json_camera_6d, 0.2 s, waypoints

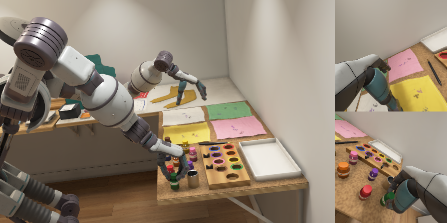R 27 246 1328, 13 93 36, 99 -13 -4, 19, tips 21 34 153, 30 74 155, 6 72 154. L 124 -63 1787, 13 93 34, -97 19 -17, 119, tips 22 14 152, 30 -130 154, 6 -130 154. Base. Camera 759, -13 -93 -34
{"right": {"position": [0.027, 0.246, 1.328], "rotation": [-0.013, -0.357, 0.934, 0.991, -0.129, -0.035], "gripper": 0.019, "thumb": [0.021, 0.034, 0.153], "index": [0.030, 0.074, 0.155], "middle": [0.006, 0.072, 0.154]}, "left": {"position": [0.124, -0.063, 1.787], "rotation": [0.228, 0.311, -0.923, -0.966, 0.195, -0.173], "gripper": 0.119, "thumb": [0.022, 0.014, 0.152], "index": [0.030, -0.130, 0.154], "middle": [0.006, -0.130, 0.154]}, "base": [0.000, 0.000, 0.000]}

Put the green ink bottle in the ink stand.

{"right": {"position": [0.023, 0.219, 1.319], "rotation": [-0.013, -0.356, 0.934, 0.991, -0.129, -0.036], "gripper": 0.004, "thumb": [0.022, 0.042, 0.151], "index": [0.030, 0.067, 0.153], "middle": [0.006, 0.069, 0.153]}, "left": {"position": [0.123, -0.063, 1.787], "rotation": [0.228, 0.311, -0.923, -0.965, 0.195, -0.173], "gripper": 0.119, "thumb": [0.022, 0.014, 0.152], "index": [0.030, -0.130, 0.154], "middle": [0.006, -0.130, 0.154]}, "base": [0.000, 0.000, 0.000]}
